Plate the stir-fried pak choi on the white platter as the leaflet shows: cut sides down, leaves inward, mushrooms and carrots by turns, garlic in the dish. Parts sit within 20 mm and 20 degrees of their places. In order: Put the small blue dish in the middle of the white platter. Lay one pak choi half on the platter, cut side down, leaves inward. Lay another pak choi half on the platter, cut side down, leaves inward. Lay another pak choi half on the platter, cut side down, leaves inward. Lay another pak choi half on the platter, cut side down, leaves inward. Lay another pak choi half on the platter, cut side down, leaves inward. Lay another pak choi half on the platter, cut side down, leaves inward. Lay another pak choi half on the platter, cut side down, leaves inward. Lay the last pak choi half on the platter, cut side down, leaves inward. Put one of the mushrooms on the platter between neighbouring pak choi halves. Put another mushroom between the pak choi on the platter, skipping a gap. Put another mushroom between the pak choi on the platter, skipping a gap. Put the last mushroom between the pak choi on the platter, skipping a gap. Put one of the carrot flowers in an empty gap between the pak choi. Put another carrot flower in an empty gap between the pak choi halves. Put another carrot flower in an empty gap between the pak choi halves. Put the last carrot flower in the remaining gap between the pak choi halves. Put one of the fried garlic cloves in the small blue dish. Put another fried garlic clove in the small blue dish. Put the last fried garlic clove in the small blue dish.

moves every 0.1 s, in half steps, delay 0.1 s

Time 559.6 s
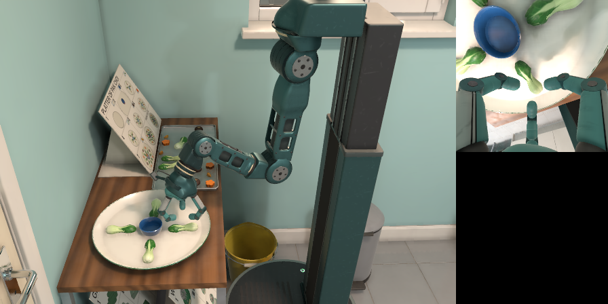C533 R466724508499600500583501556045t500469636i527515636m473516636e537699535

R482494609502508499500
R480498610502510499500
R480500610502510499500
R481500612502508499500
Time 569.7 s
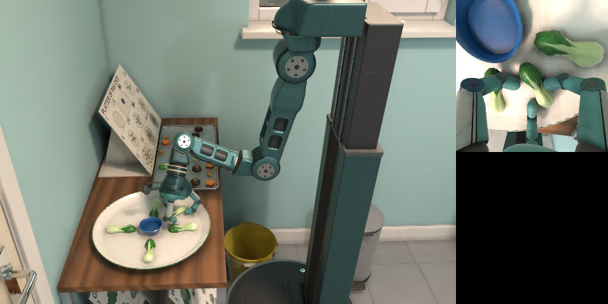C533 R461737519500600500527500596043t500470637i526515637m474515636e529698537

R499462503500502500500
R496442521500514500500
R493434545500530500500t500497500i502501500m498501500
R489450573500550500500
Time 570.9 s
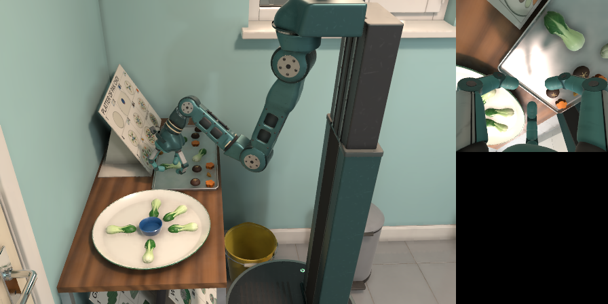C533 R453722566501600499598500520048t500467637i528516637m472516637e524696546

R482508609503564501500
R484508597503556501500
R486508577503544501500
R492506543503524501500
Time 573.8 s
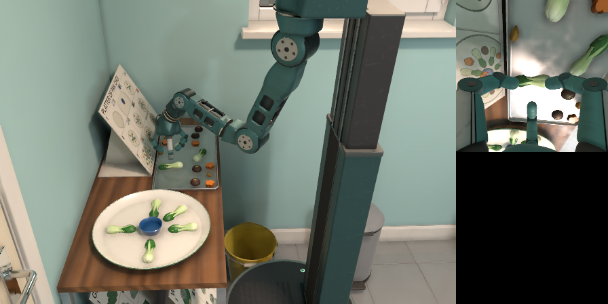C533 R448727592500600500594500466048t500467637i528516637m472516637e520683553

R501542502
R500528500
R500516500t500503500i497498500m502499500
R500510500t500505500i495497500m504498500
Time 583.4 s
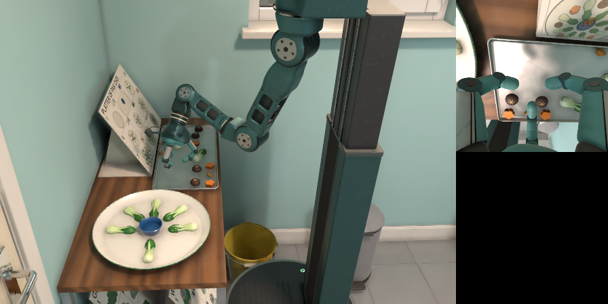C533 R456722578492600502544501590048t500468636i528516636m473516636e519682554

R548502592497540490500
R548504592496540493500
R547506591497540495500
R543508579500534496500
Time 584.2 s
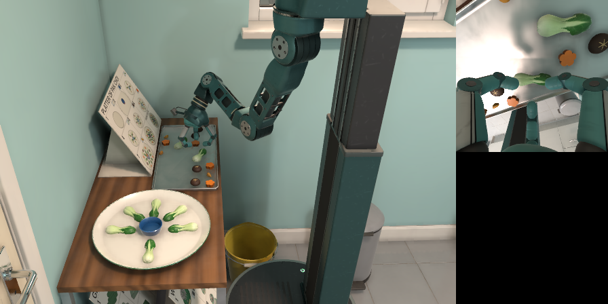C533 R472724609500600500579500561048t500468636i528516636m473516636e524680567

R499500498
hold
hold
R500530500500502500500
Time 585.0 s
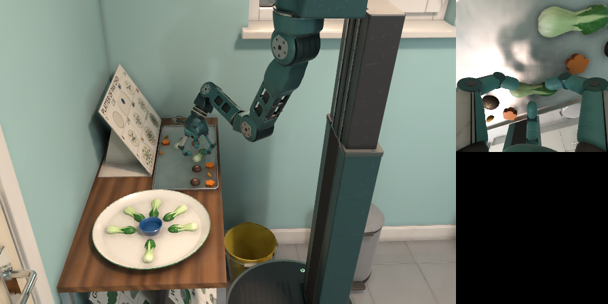C533 R472735608500600499580500560048t500468636i528516636m473516636e524681566

R500516500
R502508499
hold
Rm499501501
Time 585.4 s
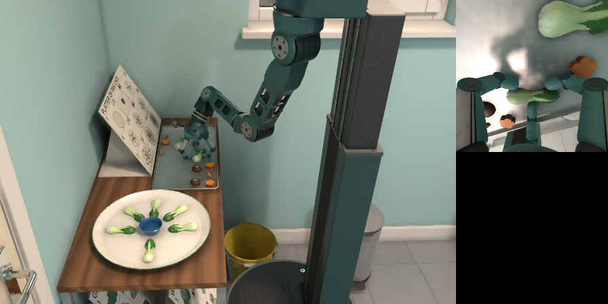C533 R472738609499600500580501560047t500468636i528516636m473516636e525681566

Rt500502501i498499501m501499501
Rt500505501i496498501m504498501
hold
Rt500505500i496498500m504498500
R499504498t500504500i496498500m504498500
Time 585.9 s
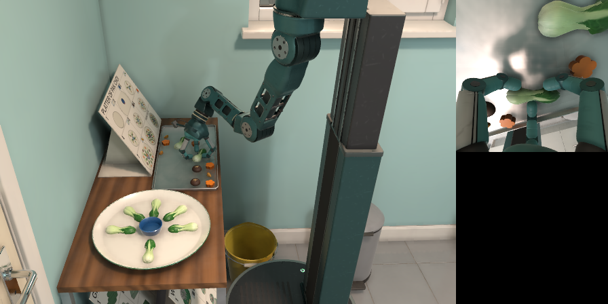C533 R472738609499600500580501560039t500472637i525514636m476514636e525681565

Rt500504500i496498500m504498500
Ri496498500m500500501
Rt500503500i496498500
Rt500503500i496498500
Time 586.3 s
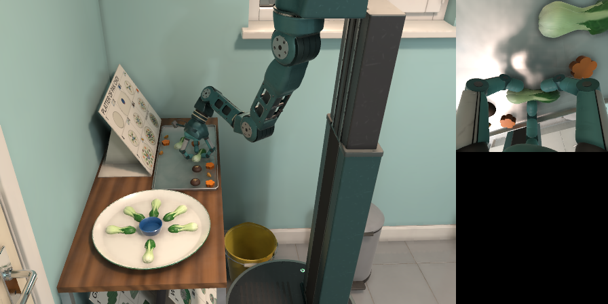C533 R472738609499600500580501560033t500476637i521512636m477513636e525681566

Rt500504500i496498500
R502504499i496498500
Rt500504500i496497500
Ri496497500
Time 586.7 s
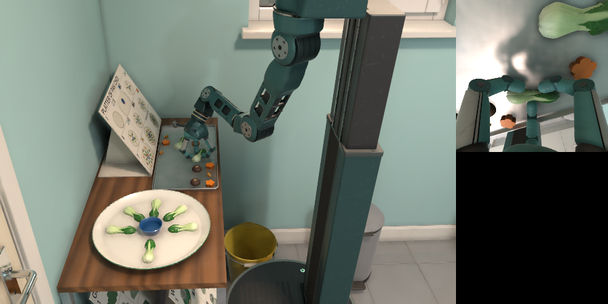C533 R472738609499600500580501560028t500479637i517510637m477513636e525681566

Rt500504500i496497500
Rt500504500i495497500
hold
Rt500504500i495497500
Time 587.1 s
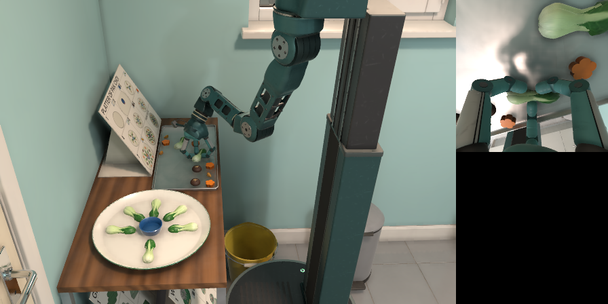C533 R472738609499600500580501560023t500482637i513507637m476514637e524681566

Rt500504500i495497500
Rt500504500
Rt500505499i495497499
Rt500505499i495497499
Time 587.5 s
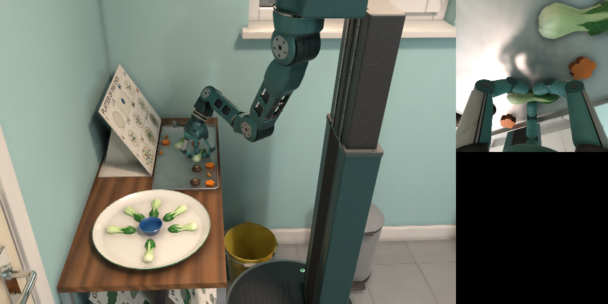C533 R472738609499600500580501560019t500485637i509505637m475514637e524681566

Rt500505499m501499499
Rt500505499
Rt500505499
Rt500505500m501500500
Rt500505500
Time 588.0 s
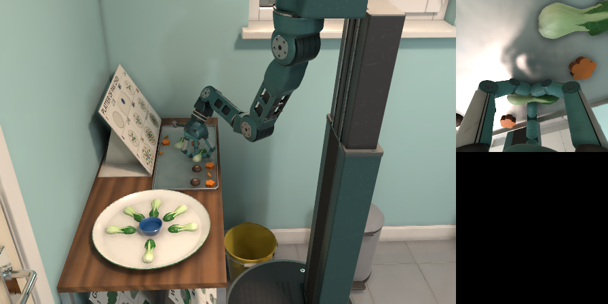C533 R472738609499600500580501560014t500490637i505503637m474515637e524681566

Rt500503499
Rt500502497i496498497m504498498
Rt500503496i494496495m507496497
hold
R502502499
R502496499
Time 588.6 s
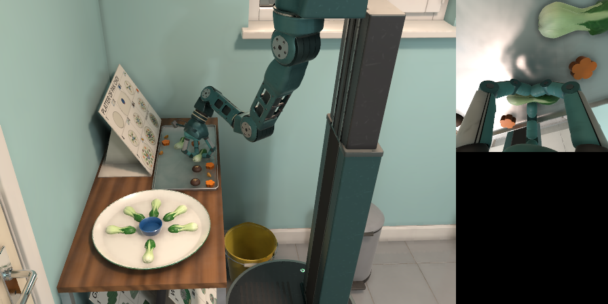C533 R472738609499600500580501560013t500491636i505503636m474515636e525681566

R502486499
R502468499
R500450500
R500436500
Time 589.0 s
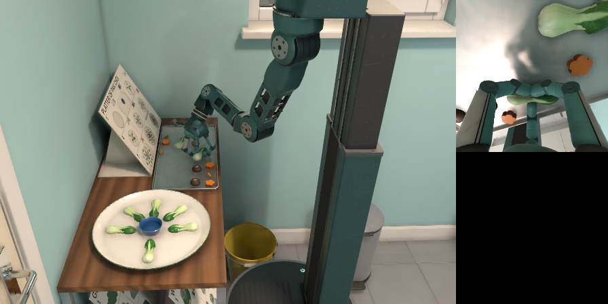C533 R472735609500600500580500560013t500491636i505503636m474515637e525681565

R500434500
R500458500
hold
hold
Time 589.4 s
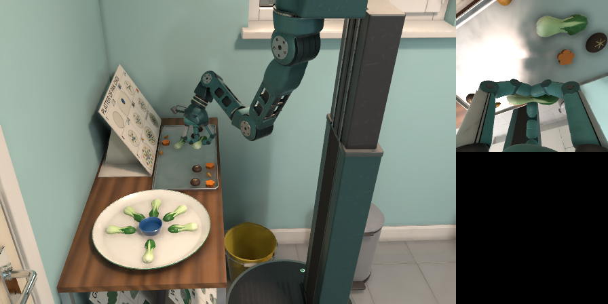C533 R472723608499600500580501560013t500491636i505503636m475515637e524680567

hold
R497498490512488509500
R493498479523474519500
R492500466530460524500
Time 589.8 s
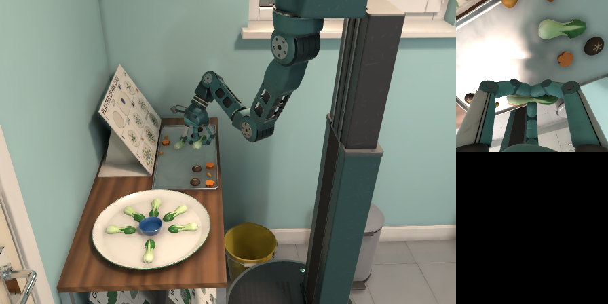C533 R471722607495600505576501565013t500491636i505503636m475515637e525681565

R491500459532450523500
R489500456532442521500
R484498456533440518500
R483498454535440512500
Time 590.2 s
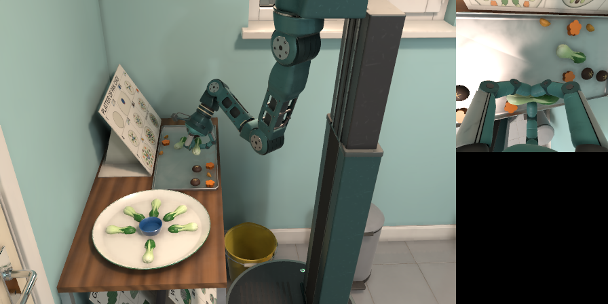C533 R469722599472594522547493588013t500491636i505503636m475515637e532685554

R485498453535442510500
R485496453537442509500
R485496453538440506500
R484496452537440504500
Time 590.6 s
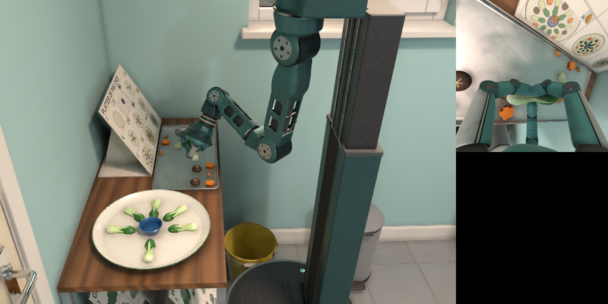C533 R465721589454583531507469595013t500491636i505503636m475515637e537687545

R482494453539442503500
R482494453540444502500
R482494453542444501500
R483492450542444501500
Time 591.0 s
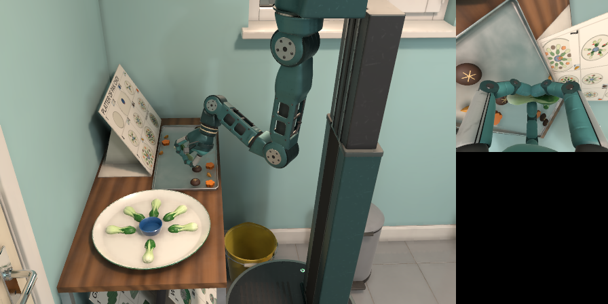C533 R461719579438573530470443576013t500491636i505503636m475515637e542688540

R483492450544446500500
R481494451546446499500
R481494451545446498500
R481494451545448498500
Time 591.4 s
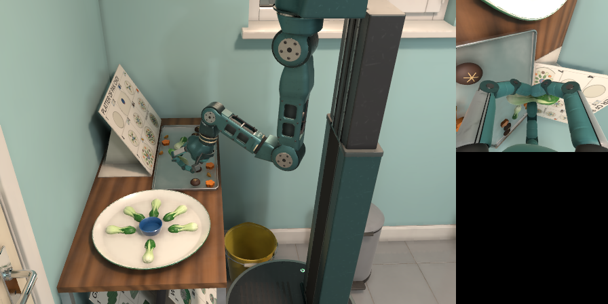C533 R456718568427563525446423535013t500491636i505503636m475515637e547688536

R480494449546450497500
R480496449549450497500
R480498449548450496500
R482498448548448496500
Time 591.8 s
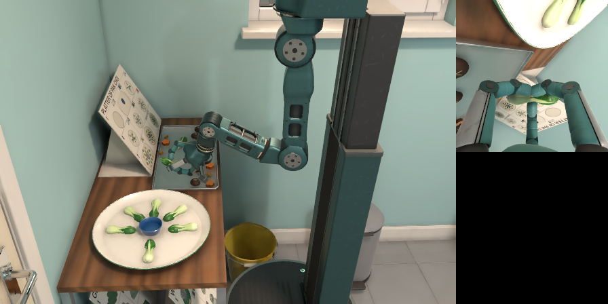C533 R452717557420557517440421484013t500491636i505503636m475515637e551688536

R480498449548450496500
R480500449548450496500
R479500447549450493500
R479502447549450493500
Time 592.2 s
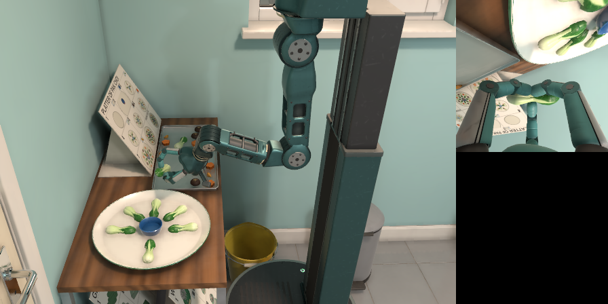C533 R448716545417556506453438437013t500491636i505503636m475515637e551688538

R478502448549450493500
R478504448547450494500
R479504447546450492500
R480506449548450491500
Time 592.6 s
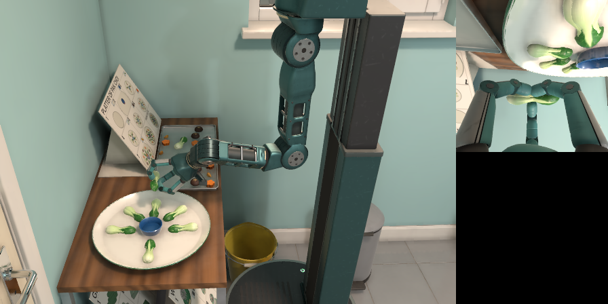C533 R443717533420560497481469407013t500491636i505503636m475515637e549688538

R478506448548448491500
R479506450544448489500
R479506450544448489500
R480506449541448488500
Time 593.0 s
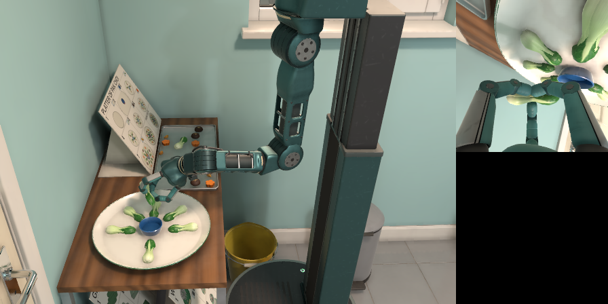C533 R439719522428568490518504402013t500491636i505503636m474515637e544688537

R480506449541446488500
R478506448540444486500
R479508450539444484500
R480506452537444481500
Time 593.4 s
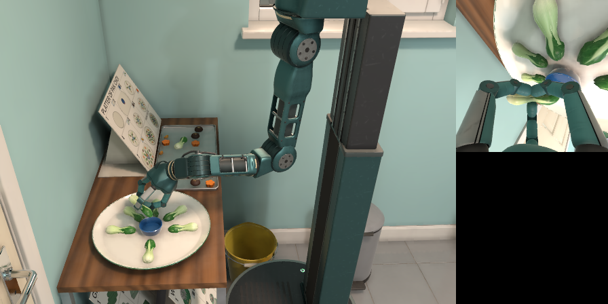C533 R435720511440579486557529423013t500491636i505503636m474515637e539688534

R480504452535442480500
R478502453534442478500
R478502453531442478500
R479502455529442474500
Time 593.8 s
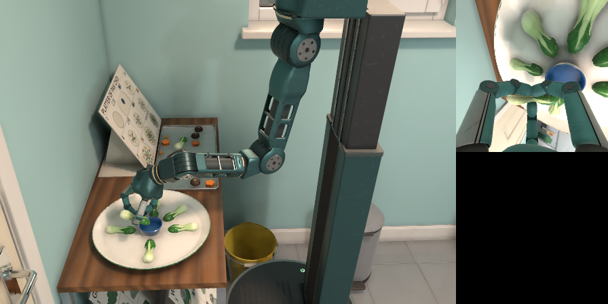C533 R431722500460591487587533463013t500491636i505503636m475515637e530686530

R480504456527442471500
R480514456524444466500
R480526461523448464500
R487544473517464470500
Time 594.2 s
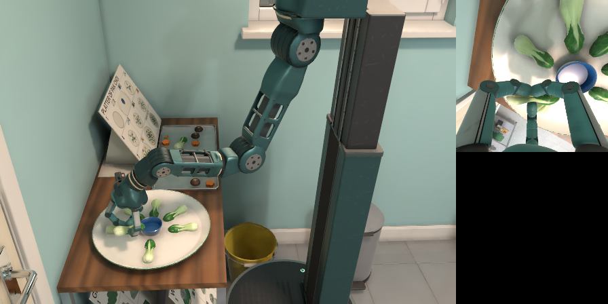C533 R427724490486599494599514508013t500491636i505503636m475515637e514681523

R494554485509482479500
R500538496503494489500
hold
hold
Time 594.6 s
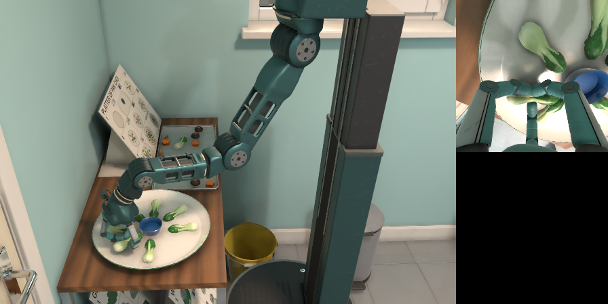C533 R426733488500600500598499521013t500491636i505503636m475515637e503675519

hold
R500512500
R500522500
R500518500
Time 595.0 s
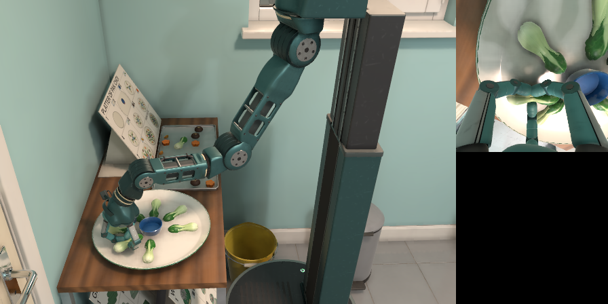C533 R426735488500600500598500521013t500491636i505503636m475515637e504675519

R500510500
Rt500498499i501501498m504497497
Rt500487500i513507500m502499499
Rt500481501i518511501m500500499
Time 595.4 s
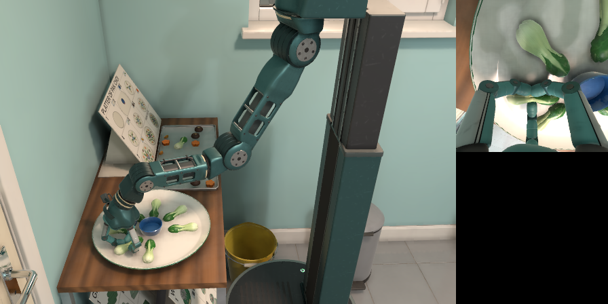C533 R426737488500600500598500521014t500490636i505503635m475515637e504675519

Rt500482501i520512501m499500500
hold
Rt500496500i506504500
hold
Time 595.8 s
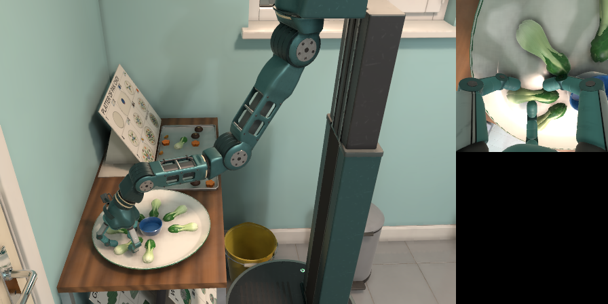C533 R426737488500600500598500521042t500470637i525515636m475515636e504675519

hold
hold
R500484500
R499464503
R502442520500504500500
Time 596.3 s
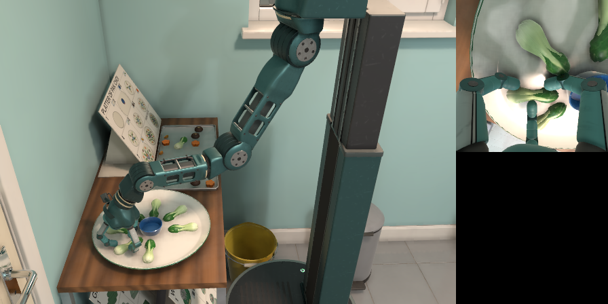C533 R426735488500600500598500521043t500470637i526515636m474515636e504675519

R508432542500510500500t500498499i502501500m498501500
R515450572500520500500
R519476595502528499500t500498500m498501500
R520494608501534497500
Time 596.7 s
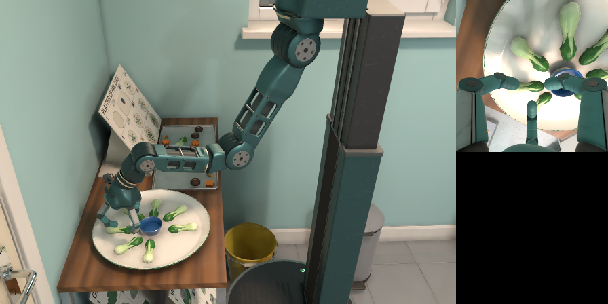C533 R428723496499600500599501513046t500468636i527516636m473515636e506677522

R519500611502534499500
R521500610502534499500
R521500610500536500500
R521500610500538500500
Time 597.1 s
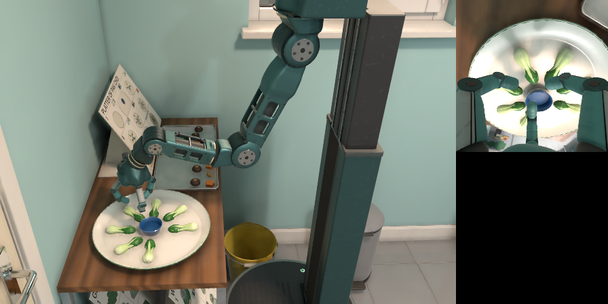C533 R432722520500600500599500488048t500467636i528516636m472516636e512681531

R521502610502538499500
R520500608502538499500
R520500608502538499500
R521500610502538499500
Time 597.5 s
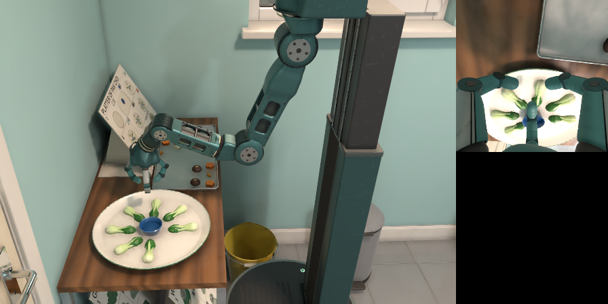C533 R436722544500600499592500460048t500467636i528516636m472516636e516683537

R520500608502538499500
R520500608502538499500
R520500608502538499500
R520500608502538499500
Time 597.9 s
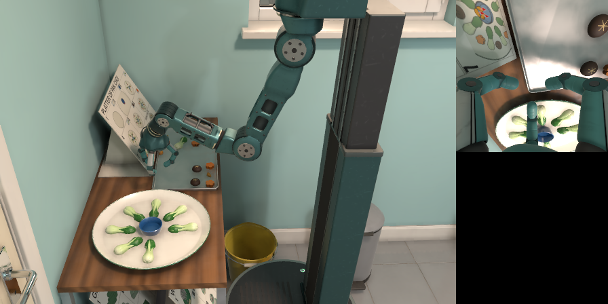C533 R441722568500600500577500436048t500467636i528516636m472516636e516683543

R520500608502538499500
R520498608501536502500
R520500608501534502500
R521500610502534499500
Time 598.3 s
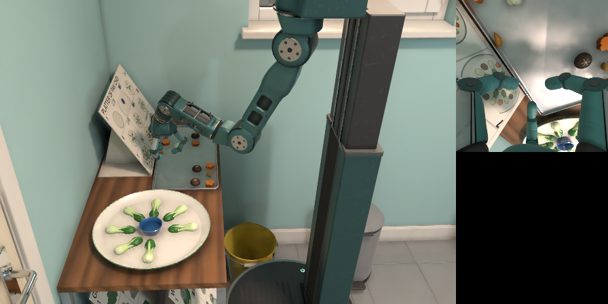C533 R445722591500600499556499417048t500467636i528516636m472516636e513681551

R521502610502534499500
R520504608502534499500
R521506605502532499500
R517506591503526501500
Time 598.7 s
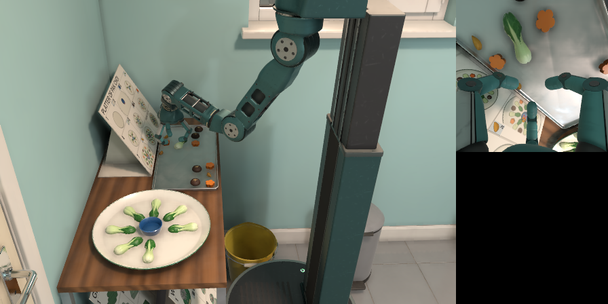C533 R449723615500600499532499405048t500467636i528516636m472516636e508676562

R514506573503520501500
R509504541
hold
hold
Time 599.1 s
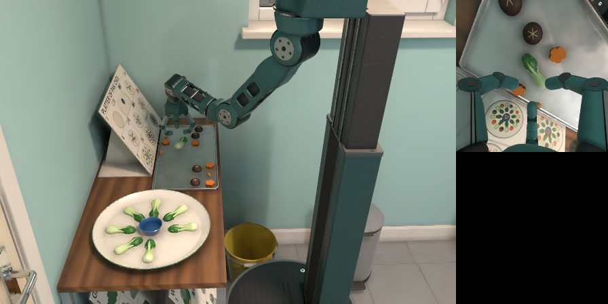C533 R452724631500600500518500402048t500467636i528516636m472516636e505671571

hold
hold
hold
R498530501500502500500
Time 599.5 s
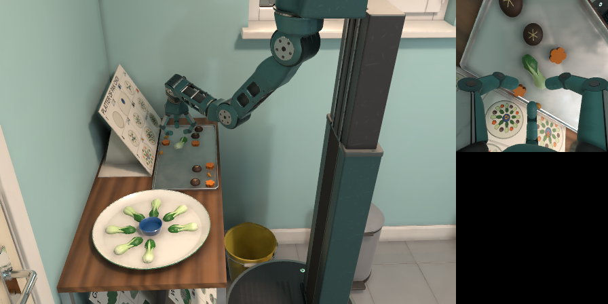C533 R452724631500600500518500402048t500467636i528516636m472516636e506671571

R496558500
R497558499
R497542499
R500528500
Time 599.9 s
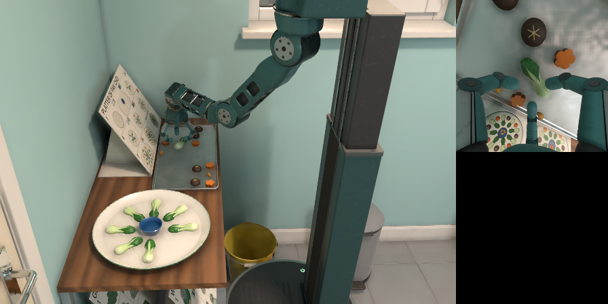C533 R452734631500600500517500402048t500467636i528516636m472516636e505670571

R500516500
R495510503
R487506505
R490504503
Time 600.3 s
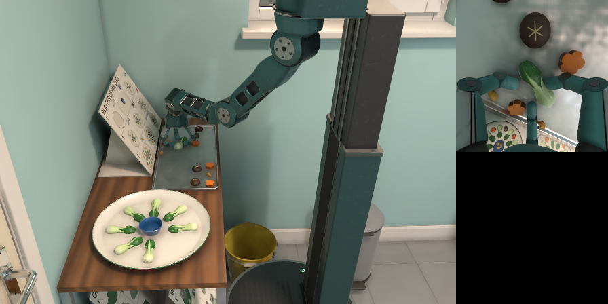C533 R451738631500600500517500402048t500467636i528516636m472516636e504669572

R496504500
Ri500500501
Rt500505501i496498501m504498501
hold
Rt500504500i496498500
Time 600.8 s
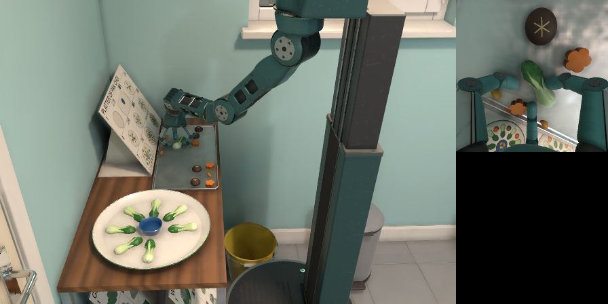C533 R450738632500600500517500402046t500468636i527516636m473516636e503668572

Rt500505500i496498500m504498500
Ri496498500m504498500
Ri496498500m504498500
Rt500503500i500500501m504498500
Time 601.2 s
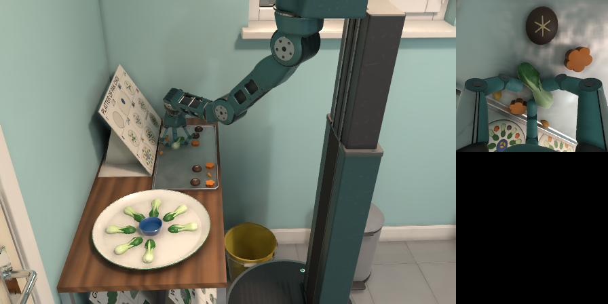C533 R450738632500600500517500402035t500475636i523513636m478513636e502668572

Rt500503500i501500500m504498500
Rt500503500m504497500
Rt500503500m504497500
Rt500503500m504498500
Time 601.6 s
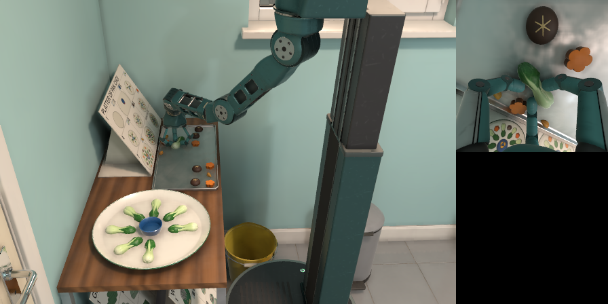C533 R449738632500600500517500402030t500478637i523513636m482511636e502668572

Rt500503500m504498500
Rt500503500m504497500
Rt500503500m504497500
Rt500504500m504497500
